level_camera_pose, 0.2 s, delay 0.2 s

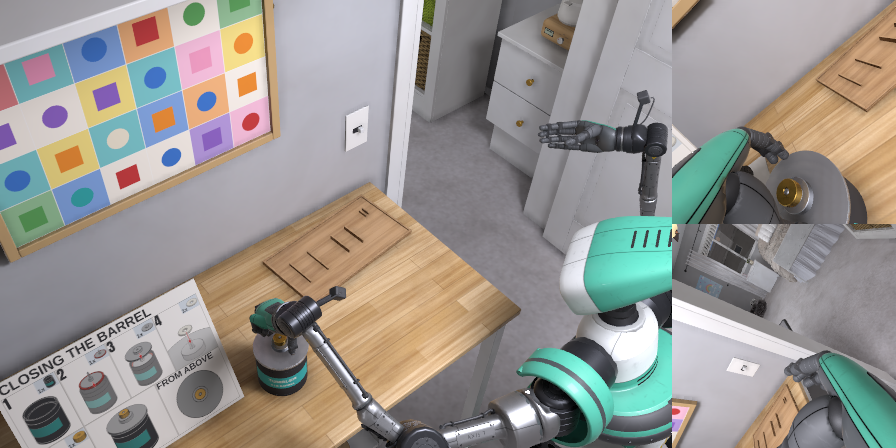R 539 1079 1336, -96 1 -26, -24 39 89, 96, tips 15 -12 123, 21 106 124, 4 106 125, -13 107 122, -28 104 102. L -104 1247 874, 0 100 1, 59 1 -81, 74, tips 16 -4 124, 23 -91 126, 6 -95 125, -10 -40 66, -21 -39 59. Base. Camera 1394, 1 72 69, 100 -1 0
R635770584404501474476539589096t500500500i500500500m500500500r500500500l500500500 L474812469500600501559501419074t500500500i500500500m500500500r500500500l500500500 B500500500

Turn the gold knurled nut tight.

L474812468500600501559501420040t500482500i500515499m500520500
